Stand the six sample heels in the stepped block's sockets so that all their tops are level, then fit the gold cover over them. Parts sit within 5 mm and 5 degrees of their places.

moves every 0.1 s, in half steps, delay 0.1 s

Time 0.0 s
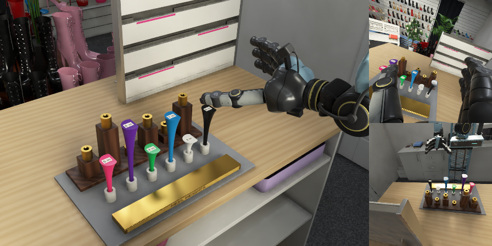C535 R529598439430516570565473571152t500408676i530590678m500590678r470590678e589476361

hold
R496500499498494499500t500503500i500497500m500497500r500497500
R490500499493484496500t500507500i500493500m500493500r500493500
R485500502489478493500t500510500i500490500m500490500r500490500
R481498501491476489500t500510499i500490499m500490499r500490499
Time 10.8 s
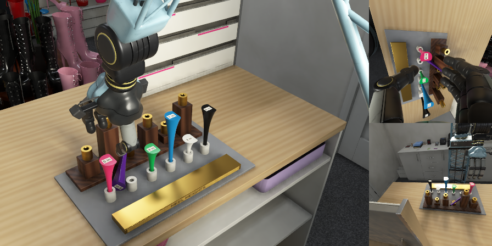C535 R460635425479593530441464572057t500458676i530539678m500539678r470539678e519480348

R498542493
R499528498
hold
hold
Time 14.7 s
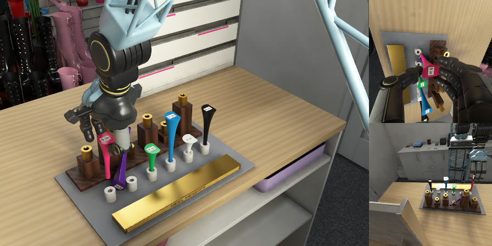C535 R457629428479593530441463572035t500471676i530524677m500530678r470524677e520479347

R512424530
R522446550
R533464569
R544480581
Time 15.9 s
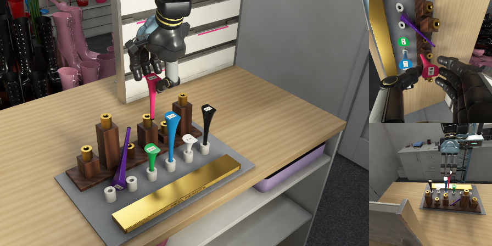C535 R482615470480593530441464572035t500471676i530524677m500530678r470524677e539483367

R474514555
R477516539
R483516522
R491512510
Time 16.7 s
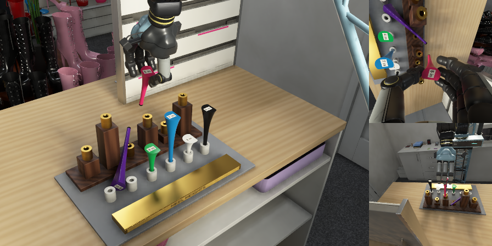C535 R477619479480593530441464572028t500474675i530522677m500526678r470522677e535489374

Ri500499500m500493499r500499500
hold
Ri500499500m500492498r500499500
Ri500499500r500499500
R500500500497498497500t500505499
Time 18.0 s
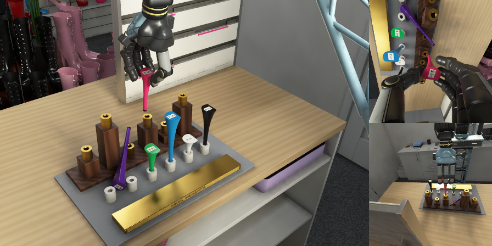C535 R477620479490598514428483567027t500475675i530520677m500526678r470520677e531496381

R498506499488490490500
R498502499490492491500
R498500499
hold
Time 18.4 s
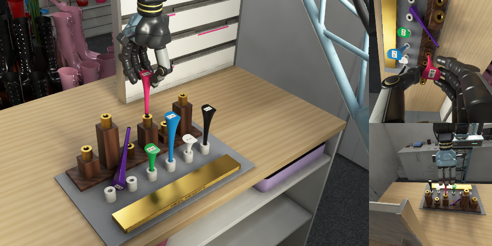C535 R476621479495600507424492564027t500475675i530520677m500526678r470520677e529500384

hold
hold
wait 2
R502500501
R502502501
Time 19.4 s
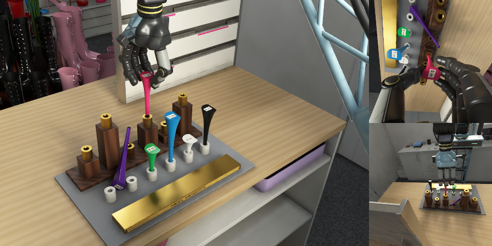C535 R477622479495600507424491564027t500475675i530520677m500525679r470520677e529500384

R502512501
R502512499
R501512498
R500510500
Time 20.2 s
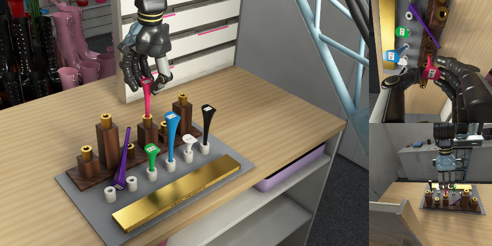C535 R477627479495600507424491564027t500475675i530520677m500525679r470520677e528502386

R500512500
R500512500
hold
hold
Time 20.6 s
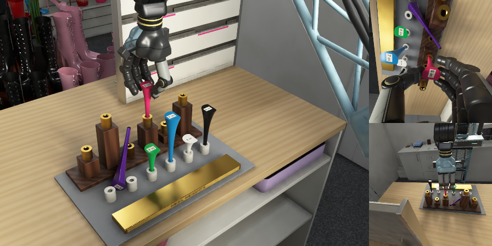C535 R477630479495600507424492564027t500475675i530520677m500525679r470520677e528503386

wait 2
R500500500t500504499i500499500m500493498r500499500
Rt500502499i500499500m500497499r500499500
Rt500499500i500501500m500501500r500501500
hold
Rt500499500i500502500m500501500r500502500
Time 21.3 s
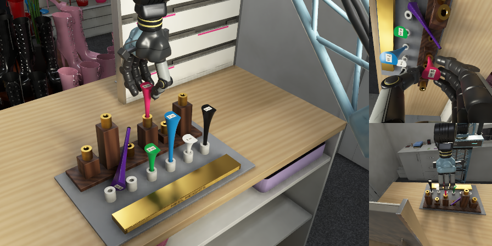C535 R477630479495600507424491564031t500473676i530521677m500527679r470521677e528503386

Rt500499500i500502500r500502500
Rt500497500i500504500m500502500r500504500
Rt500493500i500508501m500505500r500508501
Rt500490500i500511501m500508499r500511501
Rt500490500i500512501m500509499r500512501
hold
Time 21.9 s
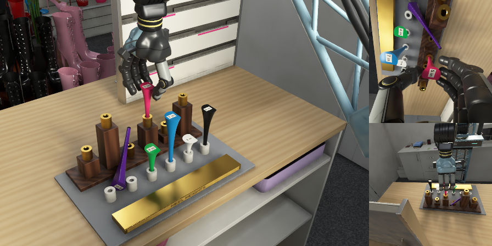C535 R477630479495600507424491564044t500466676i530530678m500533678r470530678e528503386

Ri500505500m500503500r500505500
hold
hold
Ri500501500r500501500
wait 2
R502480499
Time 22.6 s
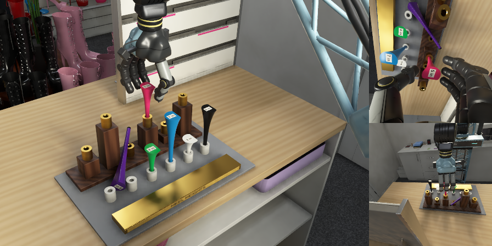C535 R477630479495600507424491564054t500461676i530537678m500538678r470537678e528503386

R503462497
R503450497
R503456497
R501464498
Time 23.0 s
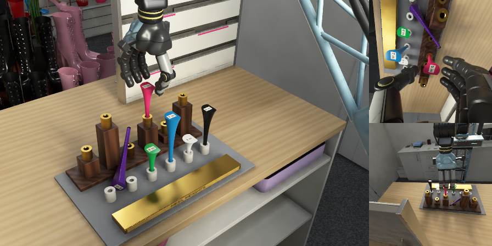C535 R477622478495600508424491564054t500461676i530537678m500538678r470537678e530499383

R501474498
hold
hold
R500500500
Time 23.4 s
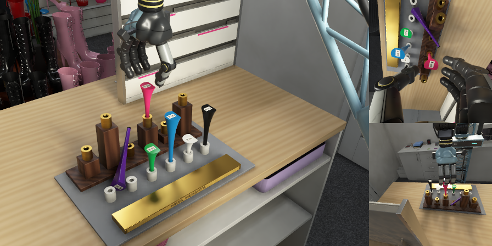C535 R477618478495600507424491564054t500461676i530537678m500538678r470537678e530498382

hold
hold
hold
Rt500497501i500505501m500503501r500505501
Rt500484505i500523503m500515504r500523503
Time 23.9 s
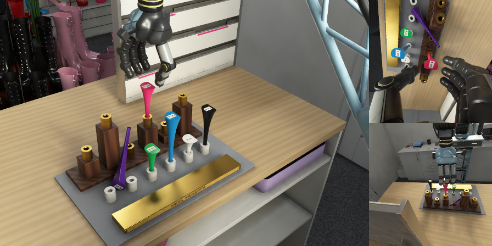C535 R477618478495600507424491564055t500460676i530538678m500538678r470538678e530498382

Rt500465505i500556497m500533504r500556497
Rt500454499i500571484m500544499r500571484
Rt500465497i500551483m500536496r500551483
Ri500528485r500529484
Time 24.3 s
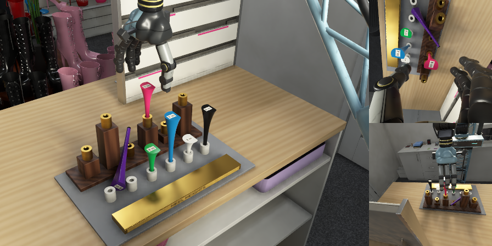C535 R477618478495600507424491564131t500423680i530602672m500577681r470602672e530498382

Rt500487496i500516488r500516488
Rt500493497
Rt500497498
R501498496501504504500t500503499m500497499
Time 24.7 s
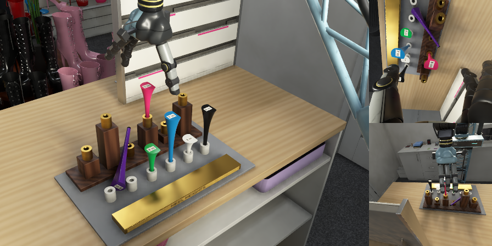C535 R477618478495600507424491564152t500408676i530623658m500590679r470623658e530498382

R501494490503514511500t500506500m500494500
R502488484504522516500t500509500m500491500
R502486478505526518500t500510500m500491500
R500486471505528520500t500510500m500490500
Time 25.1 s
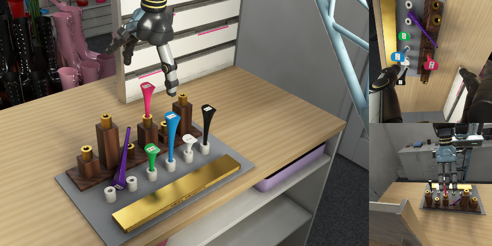C535 R477617476488599510432484572142t500416676i530624657m500581679r470624657e534493378

R499484465503528519500t500508500m500490500
R497482458503528519500t500506499m500490499
R494484455503530519500t500506499m500490499
R491490452503530519500t500506500m500489500
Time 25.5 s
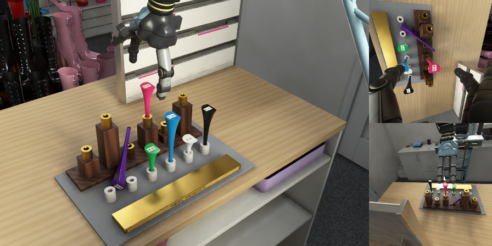C535 R476613468477596517451474583119t500426676i530624657m500568678r470624657e539484370

R489492449503530519500t500508500m500489500
R489498449501532519500t500508500m500489500
R487500451501534519500t500509500m500489500
R485506450502534517500t500509500m500489500
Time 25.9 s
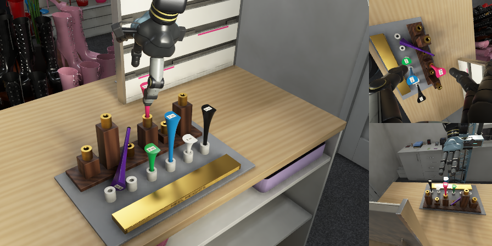C535 R474612458469592525476467591097t500434676i530624657m500555678r470624657e541478361

R484510452502532517500t500509500m500489500
R482514452502532517500t500509500m500489500
R484516454502534515500t500509500m500489500
R481520455503534513500t500509500m500488500
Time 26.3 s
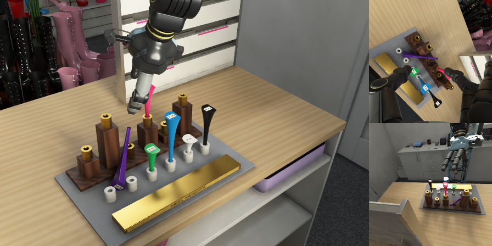C535 R470614449465587534502464593074t500444676i530624657m500541678r470624657e540475354

R479522457503534513500t500510500m500489500
R480526461503532511500t500510500m500495500
R482526466504530509500t500511500m500497500
R482528468504530507500t500512500
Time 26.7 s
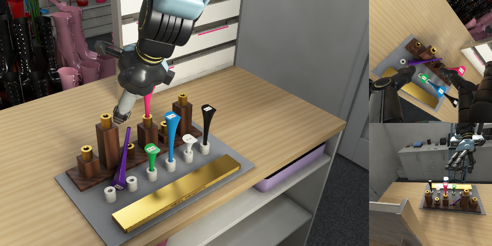C535 R466619441467583544528464589052t500455676i530624657m500531678r470624657e532474348

R483530470505530505500t500512500
R481532472505528505500t500502499i500499501m500495499r500500501e430514466
R481536472507528504500t500501500i500501500m500499500r500501500e433520471
R482540476507530504500t500503500e430526475
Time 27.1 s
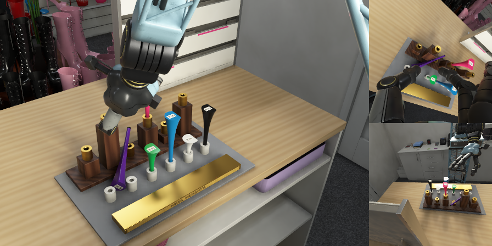C535 R463625435472581552548464580040t500464676i530624657m500528678r470625657e519477342

R481544478510532503500t500502500i500499500m500499500r500499501e422532474
R480544482512532501500t500505499i500497503m500494499r500497502e416538473
R481546485513530499500t500502500i500501499m500501500r500501499
R482548489515530500500t500502500i500505496r500503497
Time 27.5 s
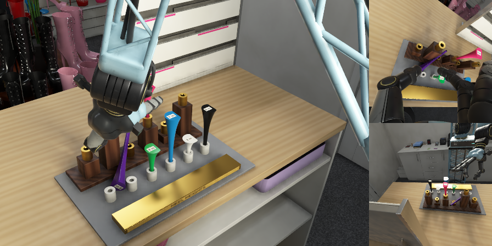C535 R459634431483576562565461565034t500467676i530621660m500525677r470621660e503484337

R481550493516530500500i500504496
R481550495519530499500t500501500i500502498
R482550497519528499500
R481550501521528500500r500504496
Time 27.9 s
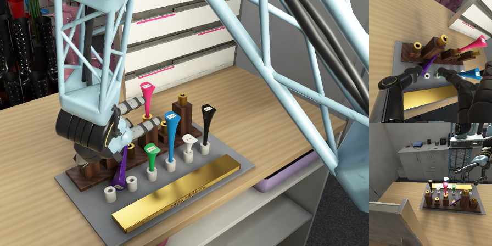C535 R456644430498569573577455545037t500468676i530625657m500528678r470622660e486497334

R484550504521526500500
R484552506523526500500
R486548506523526500500
R489546509525524501500
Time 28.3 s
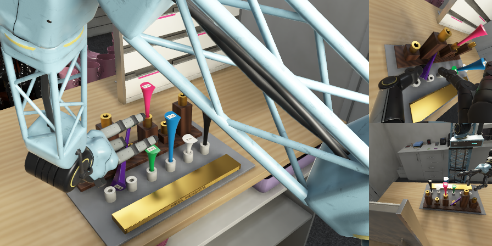C535 R453654431513558581584450522036t500469676i530625657m500528678r470622659e471513333

R495542511524524503500
R499538510524522503500
R504532509522522504500
R506526510522520504500e463570492
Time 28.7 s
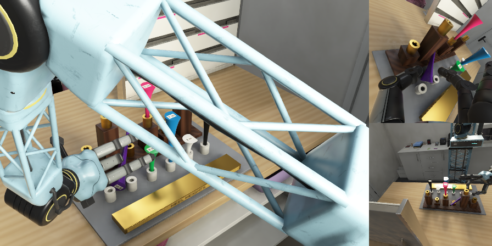C535 R452662433526544586586450499036t500469676i530625657m500528678r470622660e461530332

R506520508516516502500
R505516504510508501500
R505510504504504499500
R505506504
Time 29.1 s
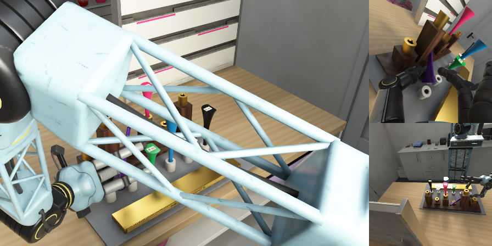C535 R454666434534536587586452486036t500469676i530625657m500528678r470622660e457538332

R503504503
hold
hold
hold
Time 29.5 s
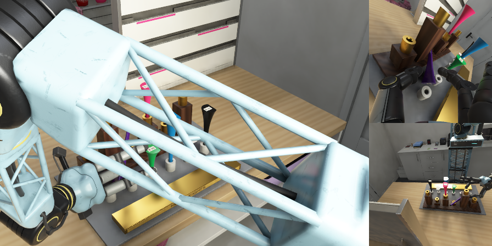C535 R454667435535536587586451486036t500469676i530625657m500528678r470622660e457539332

hold
R500502500
R502506501
R506508502
R505510504499500502500
R505510504
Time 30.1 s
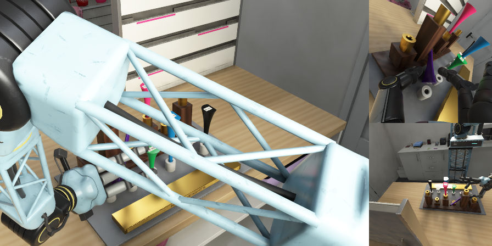C535 R455669435535536587586452486036t500469676i530625657m500528678r470622660e457540333

R505510504
R506508502500498500500
R506508502
R505508504
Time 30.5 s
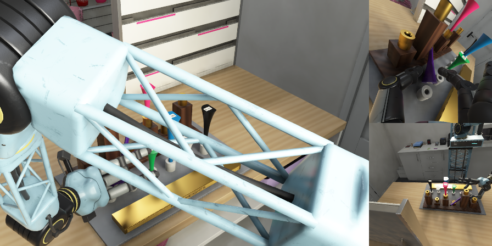C535 R456671436534536587587452486036t500469676i530625657m500528678r470622660e456541333

R507510504499500502500
R507510504
R507510504
R505508504
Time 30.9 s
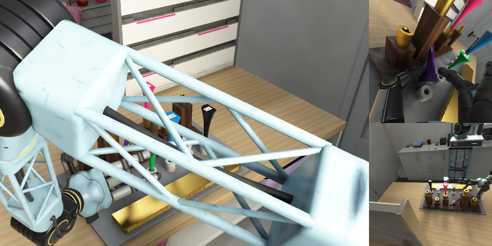C535 R457673436533537587587453486036t500469676i530625657m500528678r470622660e456542334

R505508504
R505508504
R507510504
R507510504
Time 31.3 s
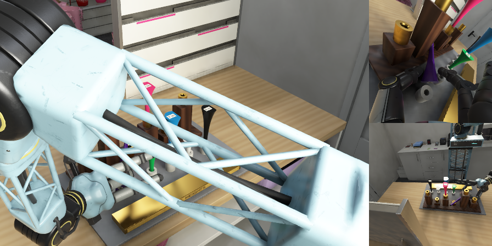C535 R458675437534537587587453486036t500469676i530625657m500528678r470622660e456544335

R507508504
R505506504
hold
hold
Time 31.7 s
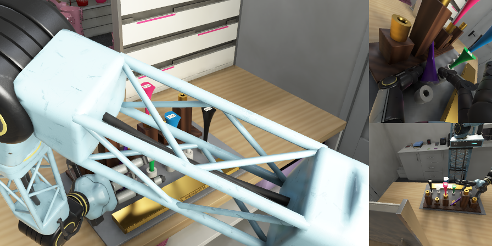C535 R459676438533537587587453487036t500469676i530625657m500528678r470622660e456545335

Rt500501500m500499500r500503497
Rt500504500m500496500
Rt500508500m500493500
Rt500510500m500490500
Rt500501500i500499501m500497499
Rt500503498i500495504m500490496r500501499
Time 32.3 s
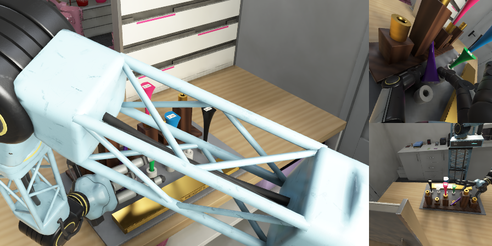C535 R459676438534537587587452486028t500475676i530625657m500526679r470621660e456545335

Rt500508497i500493506m500483494r500497502
Rt500510496i500493506m500482494r500493505
Rt500511496i500492506r500493505
Ri500492506r500496503
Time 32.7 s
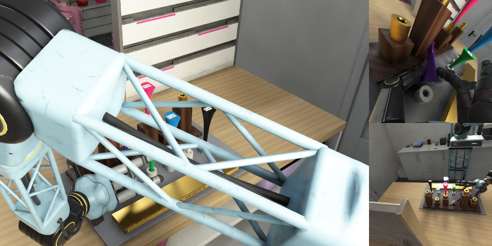C535 R459676438534537587587452487025t500475675i530617664m500524678r470610669e456545335

Rt500510497i500492506m500483494
Ri500492505r500501499
Ri500492505
Ri500493504
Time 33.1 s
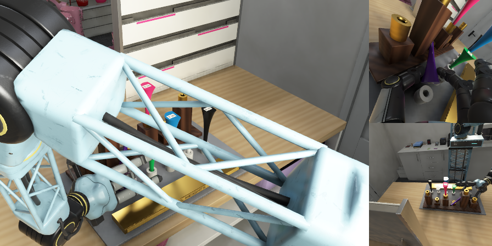C535 R459676438534537587587452487025t500475675i530606671m500524677r470605672e456545335

Ri500493504r500503498
hold
R501492498
R503480497i500497501
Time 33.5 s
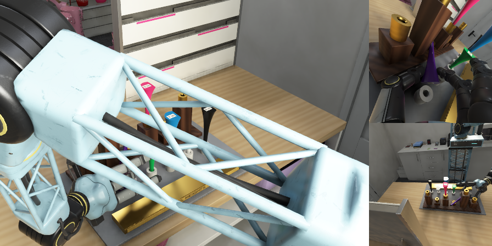C535 R459675438533537587587452487025t500475675i530600674m500524677r470605672e456545335

R505466497t500508498m500485496r500503498
R507454498t500505499i500497501m500491498e510462486
R507450496t500504499i500497501m500493498
R506452493i500499500r500504497
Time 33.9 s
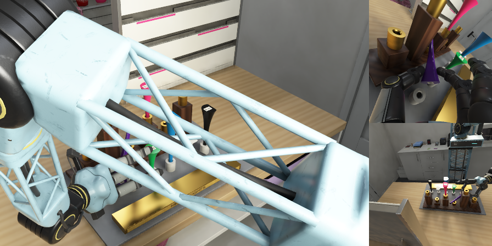C535 R460667437533537587587453487026t500474676i530596676m500524678r470605672e458537333

R507462496t500505498m500492497
R504472499t500506498m500490497
R502484499t500508498m500488496r500504497
Rt500509497i500499501m500486495
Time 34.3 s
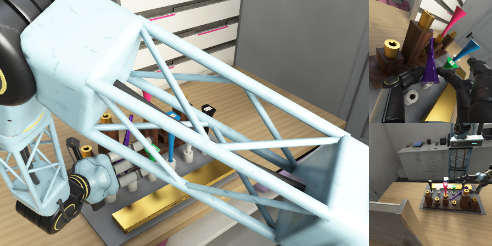C535 R461661436533537587587453487026t500474675i530596675m500524678r470603673e460531332

Rt500510497m500485495
Rt500511496m500483494
hold
hold
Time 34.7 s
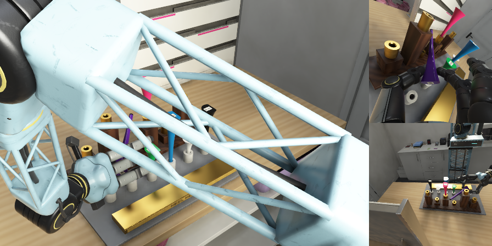C535 R461661436533537587587453487025t500475675i530595676m500524678r470602674e460531332

R500492500498500508500t500510497
R501482498493502517500
R503472497489502526500
R503466497485502531500
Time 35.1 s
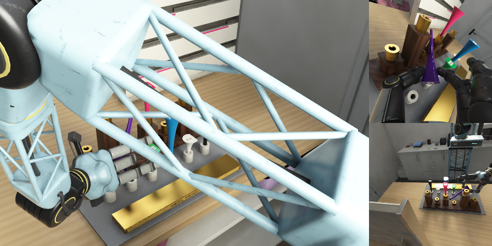C535 R461657436529545584593464488025t500475675i530595676m500524678r470602674e464524333

R503462497484502535500
R505462497484504535500
R504462499484506535500
R504462501484506535500
